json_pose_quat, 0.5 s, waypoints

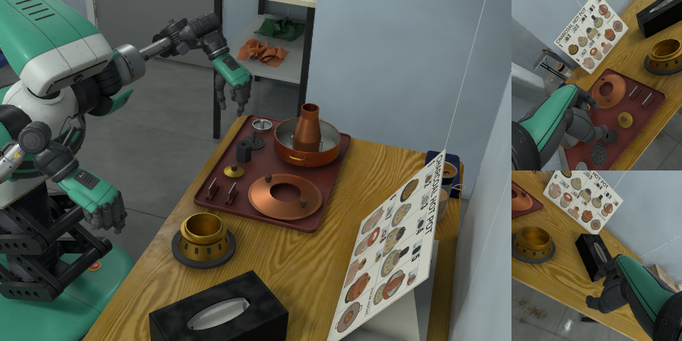R 541 -240 201, 6 1 -100, 98 20 6, 21, tips 15 20 125, 15 69 126, 6 43 75, -10 40 66, -21 39 60. L 504 287 201, 1 -1 -100, -99 14 -1, 22, tips 15 -20 125, 15 -72 126, 6 -43 74, -10 -41 67, -21 -39 60. Base. Camera 1221 -914 1017, -38 72 -59, 87 50 5
{"right": {"position": [0.541, -0.240, 0.201], "rotation": [0.020, 0.631, 0.775, 0.024], "gripper": 0.021, "thumb": [0.015, 0.020, 0.125], "index": [0.015, 0.069, 0.126], "middle": [0.006, 0.043, 0.075], "ring": [-0.010, 0.040, 0.066], "little": [-0.021, 0.039, 0.060]}, "left": {"position": [0.504, 0.287, 0.201], "rotation": [0.002, -0.654, 0.756, -0.007], "gripper": 0.022, "thumb": [0.015, -0.020, 0.125], "index": [0.015, -0.072, 0.126], "middle": [0.006, -0.043, 0.074], "ring": [-0.010, -0.041, 0.067], "little": [-0.021, -0.039, 0.060]}, "base": [0.000, 0.000, 0.000]}

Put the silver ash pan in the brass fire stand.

{"right": {"rotation": [0.020, 0.631, 0.775, 0.023], "gripper": 0.013, "thumb": [0.015, 0.027, 0.124], "index": [0.016, 0.064, 0.125], "middle": [0.006, 0.044, 0.074], "ring": [-0.009, 0.040, 0.066]}, "left": {"position": [0.493, 0.406, 0.145], "rotation": [0.008, -0.622, 0.783, -0.009], "gripper": 0.021, "thumb": [0.015, -0.021, 0.124], "index": [0.015, -0.070, 0.125], "middle": [0.006, -0.044, 0.074], "ring": [-0.009, -0.040, 0.066], "little": [-0.021, -0.039, 0.059]}}
